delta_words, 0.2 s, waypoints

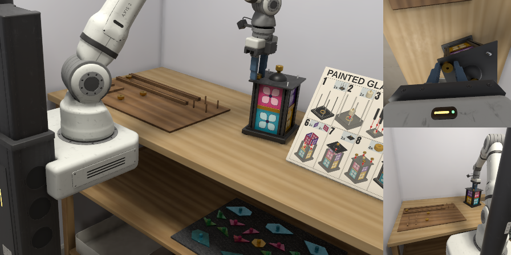R 233 422 1445, -1 100 0, 68 0 73, 33. Base. Camera 626, 2 39 92, 100 -6 0

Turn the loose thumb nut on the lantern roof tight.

R right 0 ccw 29 B500500500
